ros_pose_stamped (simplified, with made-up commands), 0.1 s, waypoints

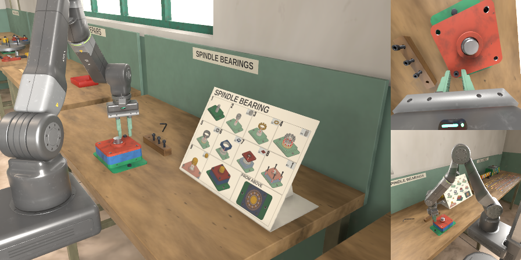R 416 265 71, 0 0 -100, -96 29 0, 26. Base. Camera -71 -929 576, 52 77 -37, 83 -56 -2
pose: {position: {x: 0.4156, y: 0.2649, z: 0.0714}, orientation: {x: 0.598, y: -0.802, z: 0.001, w: 0.001}}
gripper: {position: 0.0257}
base: {forward: 0.0000, left: 0.0000, turn_left: 0.000}

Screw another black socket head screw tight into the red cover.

pose: {position: {x: 0.4190, y: 0.2642, z: 0.0836}, orientation: {x: 0.600, y: -0.800, z: 0.003, w: -0.002}}
base: {forward: 0.0000, left: -0.0002, turn_left: 0.000}
